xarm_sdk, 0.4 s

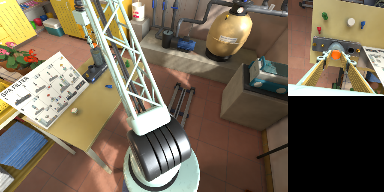R 769 -612 1042, 0 0 -100, -1 100 0, 40. Base. Camera 10 140 1623, 25 -57 -78, -92 -40 0
arm.set_servo_cartesian([768.5, -612.4, 1041.9, -180.0, -0.2, -179.7])
arm.set_gripper_position(192)
base.move(0.0, 0.0, 0.0)

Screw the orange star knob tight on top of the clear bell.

arm.set_servo_cartesian([768.5, -612.6, 1042.8, -179.9, -0.2, -210.4])
arm.set_gripper_position(146)
base.move(0.0, 0.1, 0.0)
